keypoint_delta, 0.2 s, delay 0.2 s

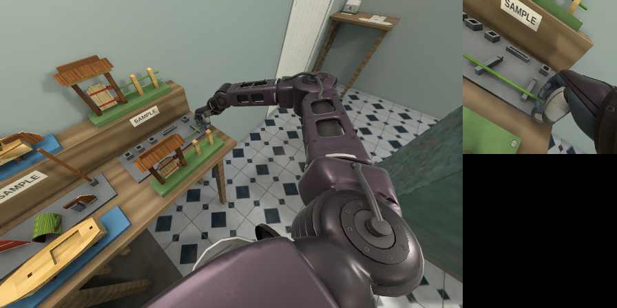R -127 470 480, -16 97 -17, -76 -1 65, 0, tips 15 29 90, 15 48 92, 5 36 62, -8 34 55, -18 33 50. Base. Camera 1284, 0 81 58, 100 0 0

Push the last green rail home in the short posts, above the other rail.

R500500500497500503503500497t501504498i502492497m500500499r500500499l500500499 B500500500
